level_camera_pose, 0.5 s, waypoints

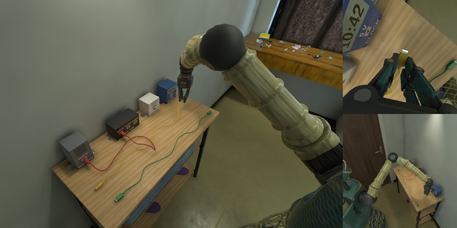R 101 625 889, 0 100 0, 94 0 -34, 16. Base. Camera 1511, 3 65 76, 100 -5 0
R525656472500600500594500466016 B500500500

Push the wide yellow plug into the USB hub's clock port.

R500656440500600499597501524000
